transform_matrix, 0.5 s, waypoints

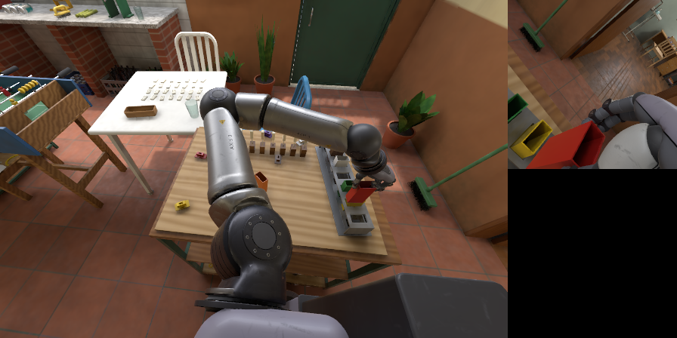R -226 -385 981, 0 0 -100, -100 -6 0, 41, tips 13 11 105, 20 65 105, 5 65 105, -8 36 47. Base. Head -85 52. Camera 55 -78 1418, 5 -61 -79, -100 -9 0
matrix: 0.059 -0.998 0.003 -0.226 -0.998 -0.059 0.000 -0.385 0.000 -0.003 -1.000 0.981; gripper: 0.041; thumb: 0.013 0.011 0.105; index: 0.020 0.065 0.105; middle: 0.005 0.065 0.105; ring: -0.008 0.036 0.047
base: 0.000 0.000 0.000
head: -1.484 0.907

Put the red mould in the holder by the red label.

matrix: 0.075 -0.997 0.002 -0.256 -0.997 -0.075 0.005 -0.350 -0.005 -0.003 -1.000 0.937; gripper: 0.027; thumb: 0.014 0.026 0.103; index: 0.019 0.057 0.104; middle: 0.005 0.059 0.104; ring: -0.008 0.035 0.048
